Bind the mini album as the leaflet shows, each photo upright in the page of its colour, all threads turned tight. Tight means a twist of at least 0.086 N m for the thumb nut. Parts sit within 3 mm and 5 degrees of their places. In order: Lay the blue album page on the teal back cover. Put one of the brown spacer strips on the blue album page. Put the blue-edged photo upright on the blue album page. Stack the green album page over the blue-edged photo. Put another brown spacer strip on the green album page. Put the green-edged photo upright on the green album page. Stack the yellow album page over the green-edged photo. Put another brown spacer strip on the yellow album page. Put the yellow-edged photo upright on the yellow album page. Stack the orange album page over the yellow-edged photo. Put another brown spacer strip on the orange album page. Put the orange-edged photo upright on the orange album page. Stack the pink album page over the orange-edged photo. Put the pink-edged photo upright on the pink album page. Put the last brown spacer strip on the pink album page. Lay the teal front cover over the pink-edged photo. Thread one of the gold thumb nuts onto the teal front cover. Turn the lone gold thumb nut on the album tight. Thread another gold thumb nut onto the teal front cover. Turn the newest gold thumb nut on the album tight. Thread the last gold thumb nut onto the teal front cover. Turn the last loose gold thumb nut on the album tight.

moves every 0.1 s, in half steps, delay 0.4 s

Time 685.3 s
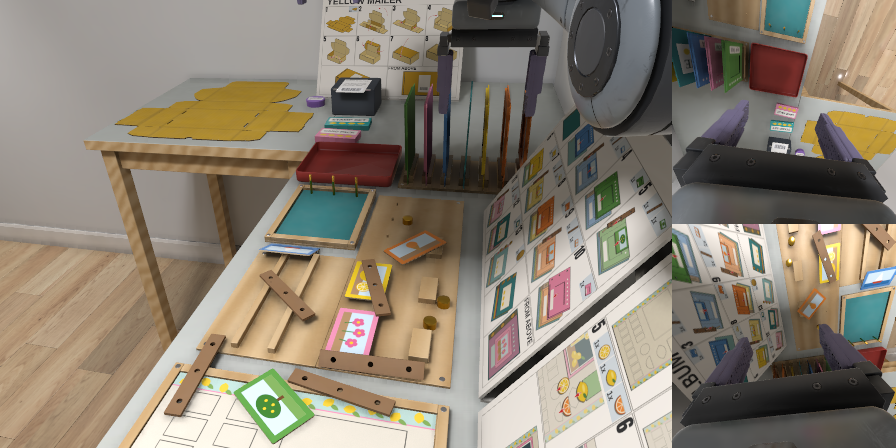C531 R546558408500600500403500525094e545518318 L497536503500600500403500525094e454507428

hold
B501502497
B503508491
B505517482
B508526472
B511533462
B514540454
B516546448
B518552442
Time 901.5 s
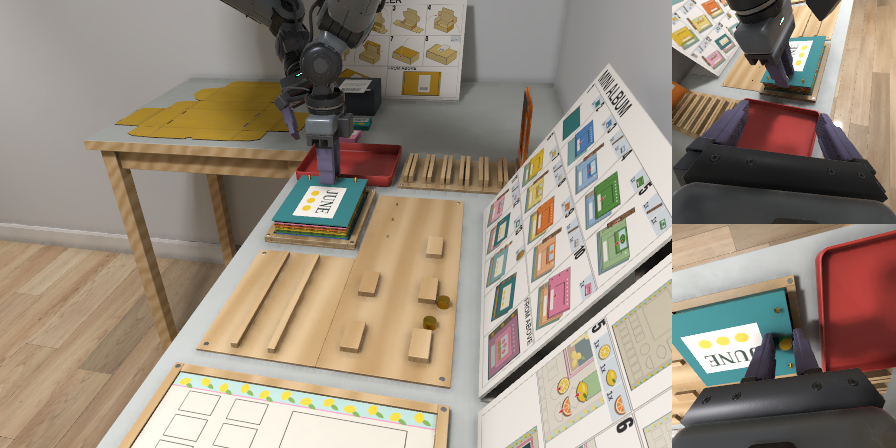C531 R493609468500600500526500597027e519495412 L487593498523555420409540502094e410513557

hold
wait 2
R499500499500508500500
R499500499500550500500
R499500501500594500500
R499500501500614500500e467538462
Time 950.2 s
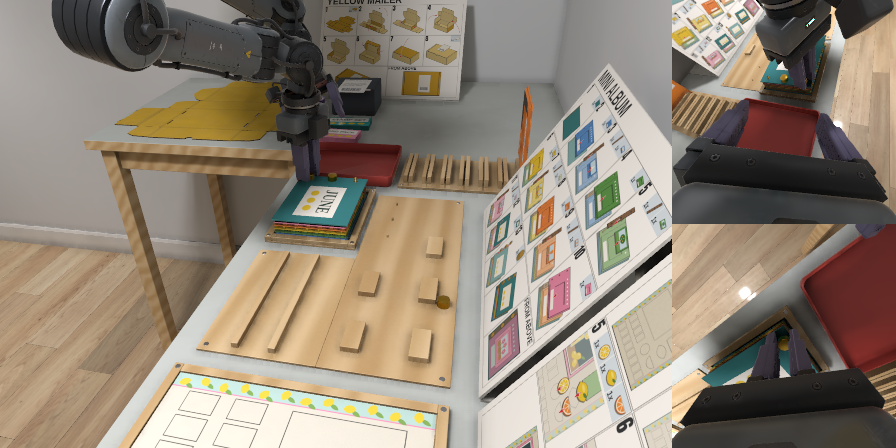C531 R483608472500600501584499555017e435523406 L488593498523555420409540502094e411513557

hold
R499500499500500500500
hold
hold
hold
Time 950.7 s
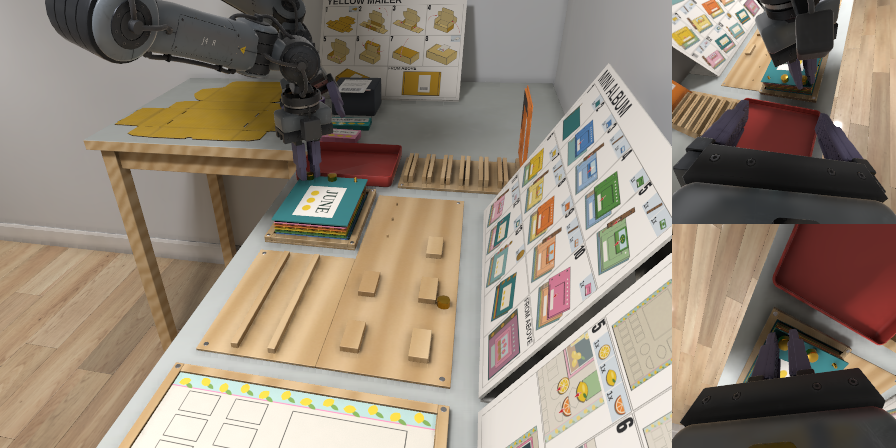C531 R483608472501600501591499542016e433522408 L488593498523555420409540502094e411513557

R499500499500500500500
hold
hold
hold
hold
R499500499500498500510
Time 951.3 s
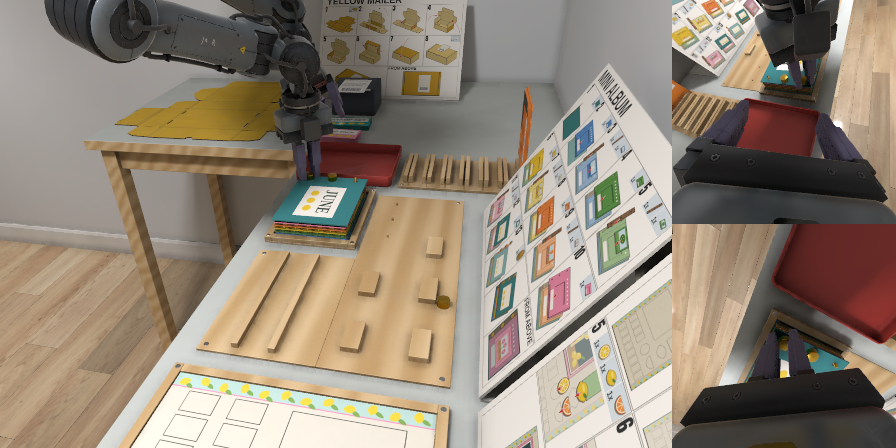C531 R483608472501600501591499540016e433522408 L488593498523555420409540502094e410513557

R499500499500498500509
hold
hold
hold
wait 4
R499486499499496501500
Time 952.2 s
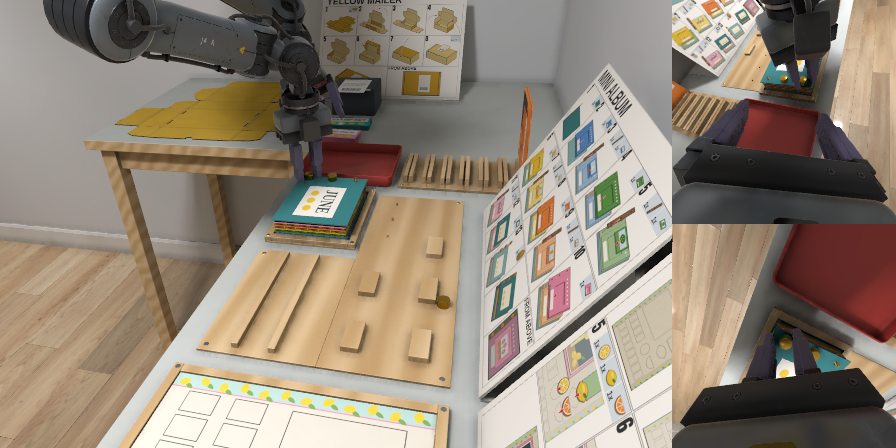C531 R483608471501600501591499541025e433522408 L487593498523555420409540502094e411513557

R498472493499492501506
R508470467499472499500
R519476437497448497500
R528484412494428495500
R532490405494414495500
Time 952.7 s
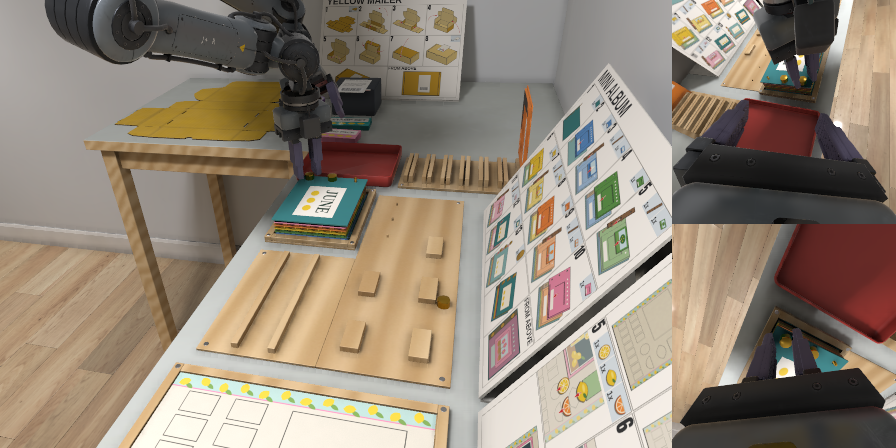C531 R482605471500600500590500544025e434523406 L488593498523555420409540502094e410513557

R533494406494410495500
R535498410494408495500
R535500419494406495500
R534500426494406495500
R533502436493408496500
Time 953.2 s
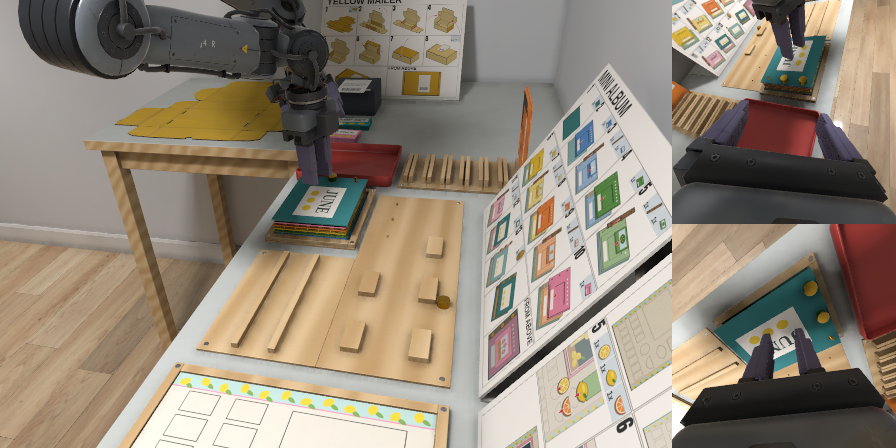C531 R490601449506600498541500591031e437521381 L487593498523555420409540502094e411513557

R535504443493408496500e511484458
R538506448494408497500e522486461
R537506450494406497500e532488461
R538508451491406498500e545490459
R543508450491408498500e559488459
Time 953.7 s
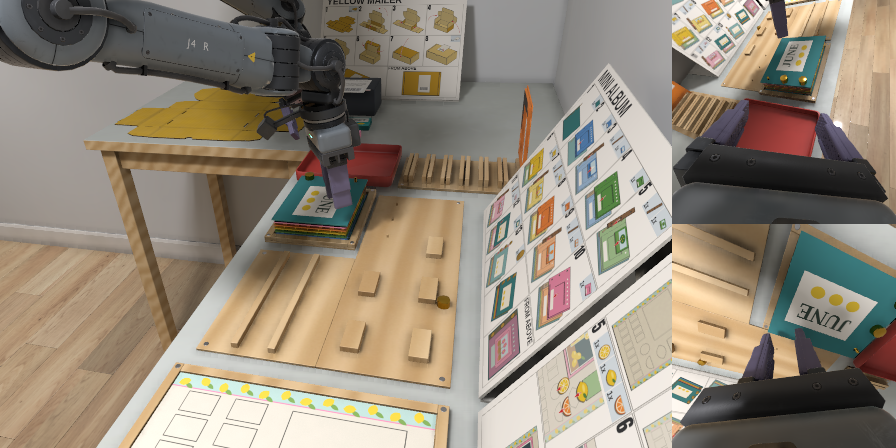C531 R500601429512599500455506589031e436515367 L487593498523555420409540502094e411513557

R549508445492408500500e571482459
R551506438490408502500e583476459
R556506429490412505500
R559504419490414508500
R561502415491420510500
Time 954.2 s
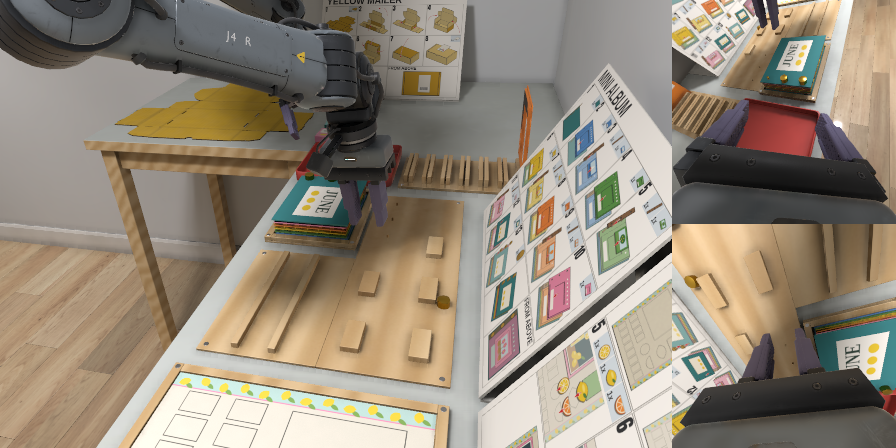C531 R512604415513599503403512520031e450511355 L487593498523555420409540502094e410513557

R559502416491428510500
R551506425493440510500
R542510435496452510500
R523516462497474506500
R508518488499492501500
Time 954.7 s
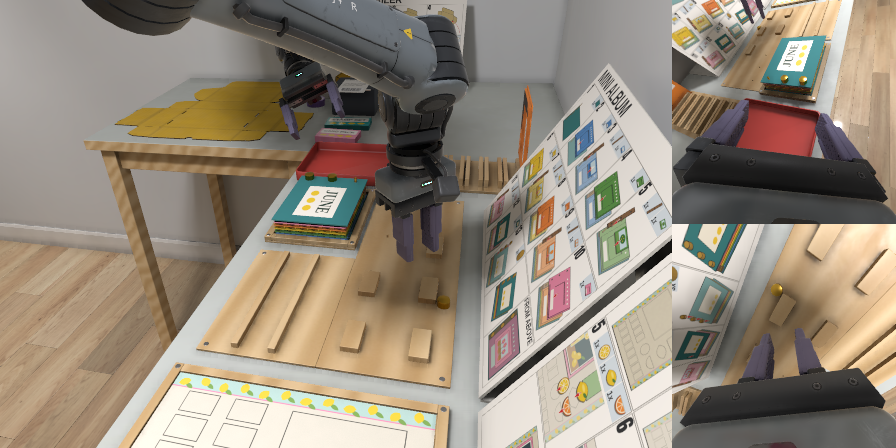C531 R529605391503600501421503439031e474502347 L488593498523555420409540502094e410513557

hold
hold
R501500501
hold
hold
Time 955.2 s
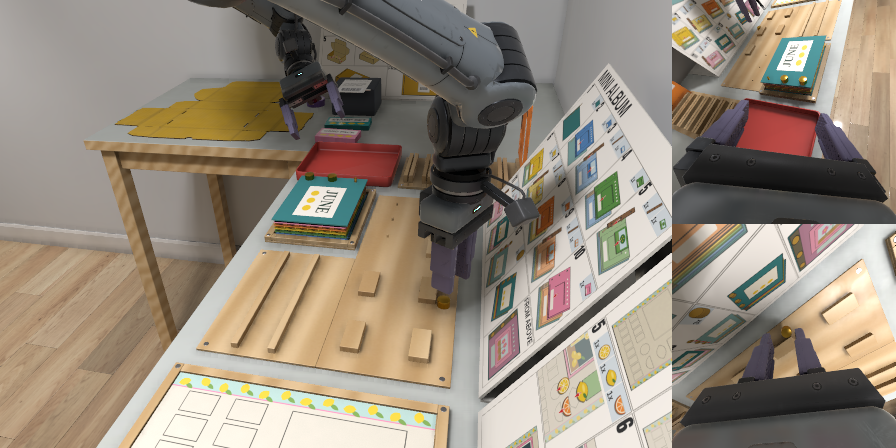C531 R534608385499600499432499427031e481500347 L487593498523555420409540502094e410513557

hold
R497510497500500500497
R494522495501502499500
R493528496
R493528496501502499500
R496524499
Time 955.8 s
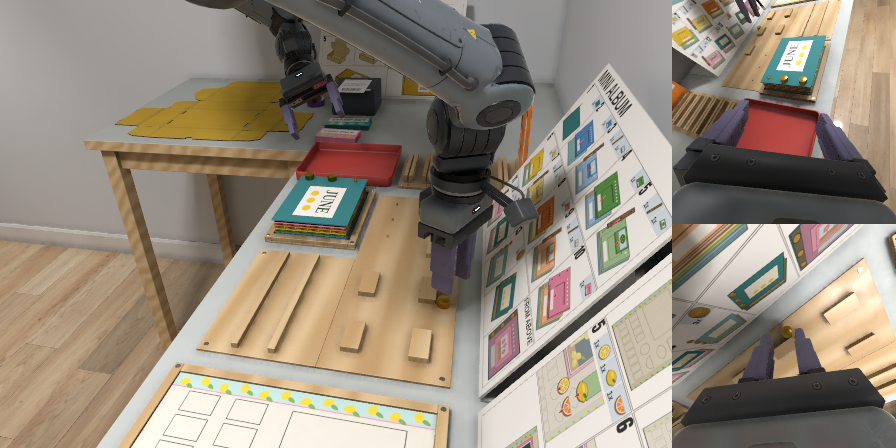C531 R534608385499600499432499427031e481500348 L488593498523555420409540502094e410513557

R499518499
R501514499
R500510500500502500500
R499506501
hold
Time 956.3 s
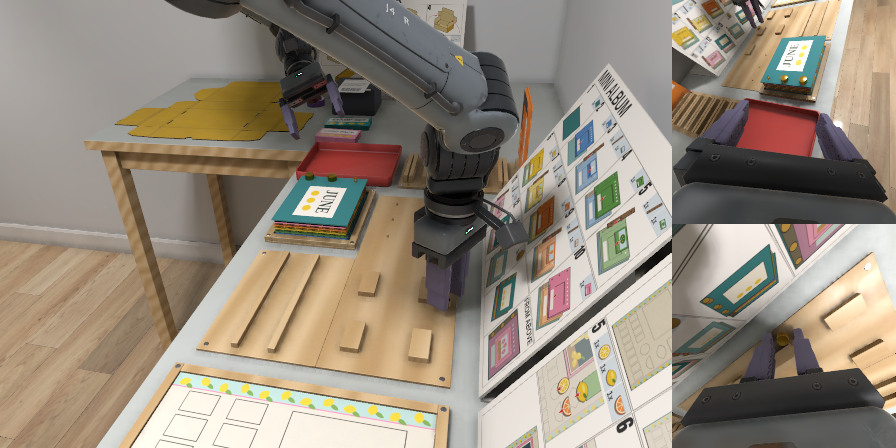C531 R532615384500600500431500428028e480502350 L487593498523555420409540502094e410513557

hold
R500500500500500500493
hold
hold
hold
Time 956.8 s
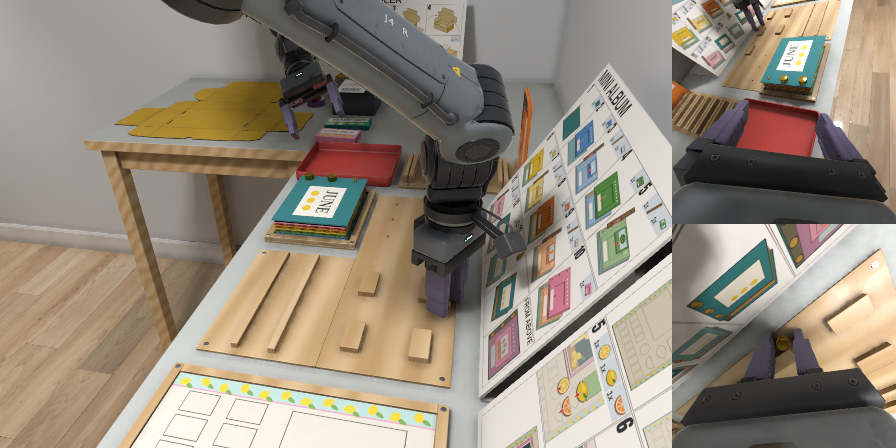C531 R532617384500600500430500428028e480503351 L487593498523555420409540502094e410513557

R500500500500500500493
hold
R500500500500500500493
hold
R500500500500500500493
hold
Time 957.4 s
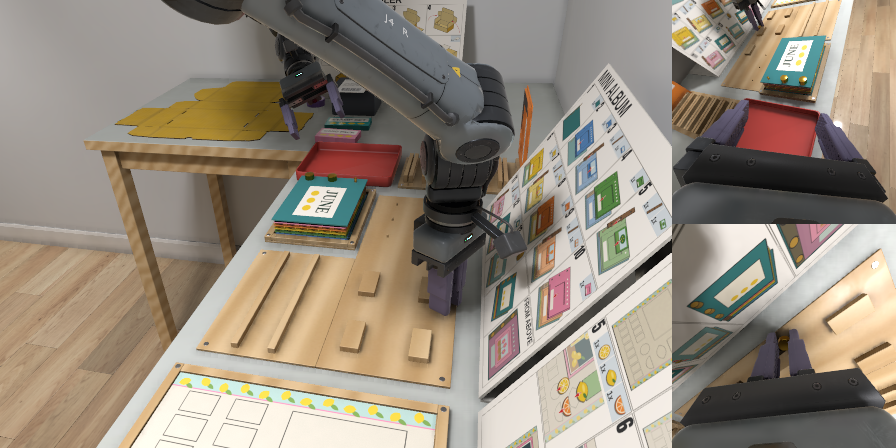C531 R532617384500600500430500428017e480503351 L487593498523555420409540502094e410513557

hold
R500484500
R499468501500496500500
R496460510499484499500
R492458527500466500500e502486486
R483468552499438501500
R477480568499416501500
R474486579500408500500
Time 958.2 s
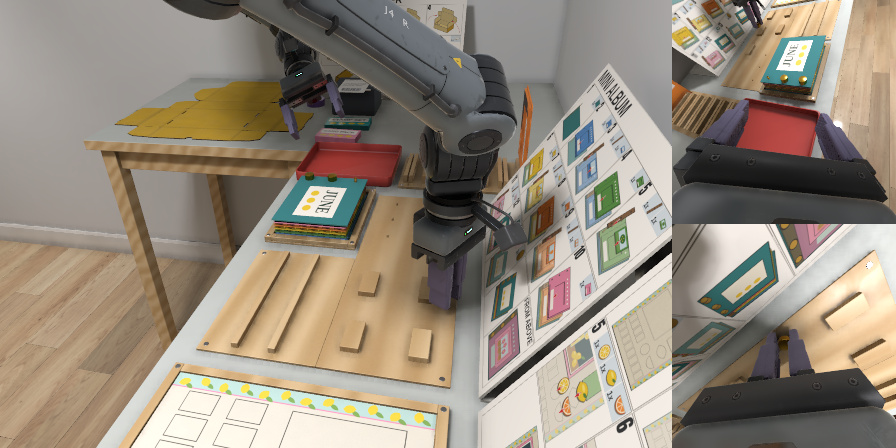C531 R532613384500600500432500426017e480500347 L488593498523555420409540502094e410513557

R474488579500408500500
R473488581501406501500
R473486581501406501500
R473486578501406501500e526514534
R473488578499406501500e525516538
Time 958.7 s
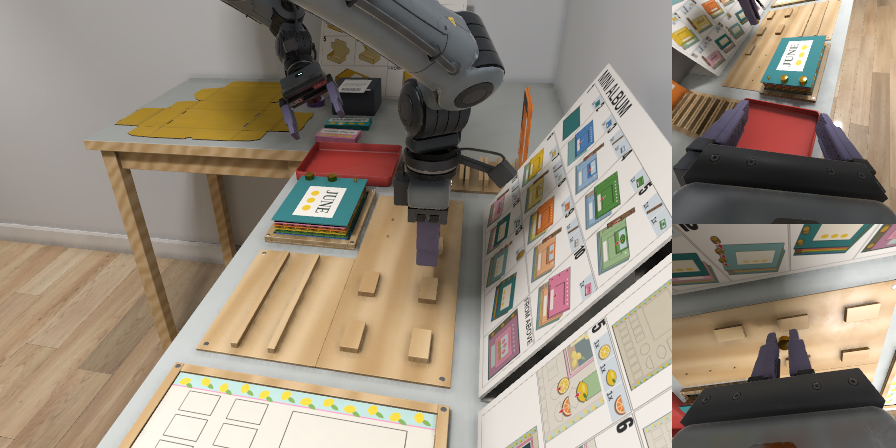C531 R526606401501600499495499400017e486499349 L488593498523555420409540502094e411513557

R474488579500406500500e529514545
R476486581500406500500e532512548
R473486578500406500500e531512552
R473488578499406501500e531512555
R474488576499406501500e532510561
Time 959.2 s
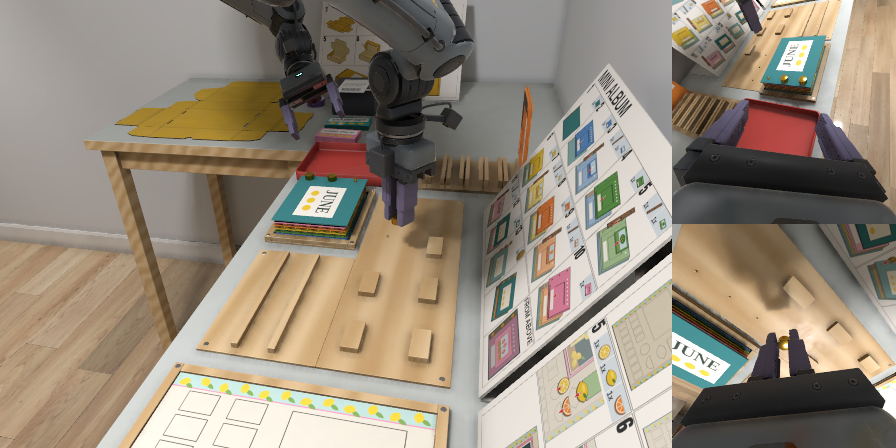C531 R518602425500600500581500441017e494502359 L487593498523555420409540502094e410513557

R474486579501406501500e532508563
R473486578501406501500e530506568
R474488576500408500500
R474490579500408500500e543490581
R475494572499414501500e554472586
